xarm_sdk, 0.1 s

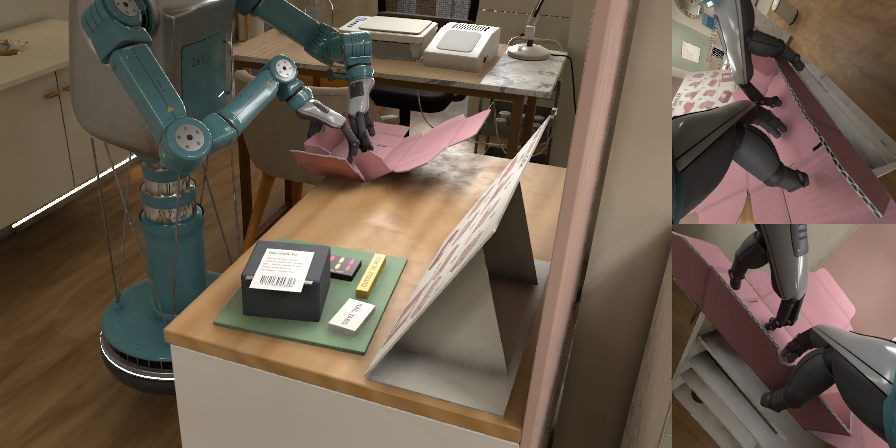R 479 -33 833, 9 -3 -100, 98 19 9, 65, tips 15 9 125, 21 89 125, 4 89 125. L 527 80 843, 32 13 -94, -18 98 8, 71, tips 15 -4 124, 20 -91 125, 4 -90 125. Base. Camera 1072 -1476 1486, -33 82 -47, 93 38 1
right.set_servo_cartesian([479.0, -32.7, 833.1, 175.1, 2.5, 100.5])
right.set_gripper_position(578)
right.move_thumb(15.1, 8.7, 124.8)
right.move_index(20.5, 88.8, 125.0)
right.move_middle(3.8, 89.1, 124.7)
left.set_servo_cartesian([526.6, 79.7, 842.5, 175.4, 19.9, -170.9])
left.set_gripper_position(631)
left.move_thumb(15.1, -4.1, 124.2)
left.move_index(20.4, -91.0, 125.5)
left.move_middle(4.2, -89.6, 125.2)
base.move(0.0, 0.0, 0.0)

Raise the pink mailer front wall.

right.set_servo_cartesian([479.5, -34.3, 818.8, 177.1, 2.9, 100.7])
right.set_gripper_position(600)
right.move_thumb(15.0, 6.4, 124.8)
right.move_index(21.0, 88.8, 125.0)
right.move_middle(4.2, 89.0, 125.3)
left.set_servo_cartesian([525.8, 81.4, 827.6, 172.7, 18.9, -172.0])
left.set_gripper_position(640)
left.move_thumb(14.9, -3.7, 124.2)
left.move_index(26.3, -92.1, 125.5)
left.move_middle(4.2, -90.4, 125.3)
base.move(0.2, 0.1, 0.0)
